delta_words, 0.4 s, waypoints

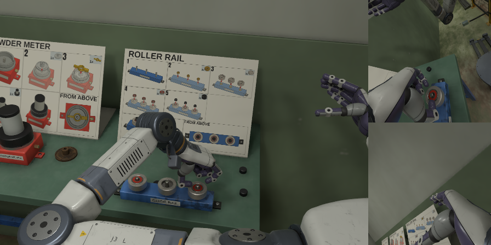R 347 461 793, -94 -4 35, 34 -31 89, 96, tips 15 -12 123, 21 106 124, 4 106 125, -13 107 122, -28 104 102. L 50 695 718, 0 100 1, -96 0 -27, 20, tips 16 -23 107, 17 -71 107, 6 -43 72, -10 -40 63, -21 -39 57. Base. Camera 1640, 1 57 82, 100 -2 0

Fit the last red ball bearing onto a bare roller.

R right 0 tipaway 0 L up 2 tipaway 0 close 7t501495499i500507500m500500501r500500503l500500502 B500501500
